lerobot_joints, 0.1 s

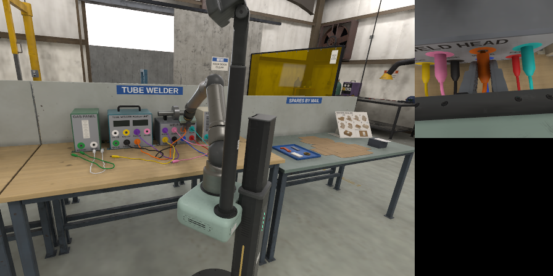R joints 54 36 16 89 -15 22 5, 556 -461 121, 45 -34 -83, -60 -80 0, 18. Torso joints 519. Base. Camera -348 832 530, 46 -84 -28, -87 -49 5
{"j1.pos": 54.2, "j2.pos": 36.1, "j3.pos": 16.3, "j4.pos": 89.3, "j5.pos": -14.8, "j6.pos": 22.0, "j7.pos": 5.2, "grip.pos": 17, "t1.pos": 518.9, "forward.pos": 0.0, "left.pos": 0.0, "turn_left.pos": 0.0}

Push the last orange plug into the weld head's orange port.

{"j1.pos": 54.0, "j2.pos": 36.7, "j3.pos": 16.1, "j4.pos": 88.4, "j5.pos": -14.9, "j6.pos": 22.1, "j7.pos": 5.2, "grip.pos": 0, "t1.pos": 518.8, "forward.pos": 0.1, "left.pos": 0.0, "turn_left.pos": 0.0}
